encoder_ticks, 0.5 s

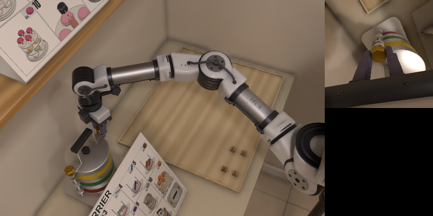R joints 26 107 -98 66 -72 89 144, 870 73 1048, 0 0 -100, -96 28 0, 28. Torso joints 685. Base. Camera 338 536 1954, 33 -54 -78, -88 -47 -5
2348,3262,928,2796,1234,3065,3687,28,685,0,0,2048

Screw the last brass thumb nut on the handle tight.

2348,3262,928,2796,1234,3065,3687,43,685,0,0,2048
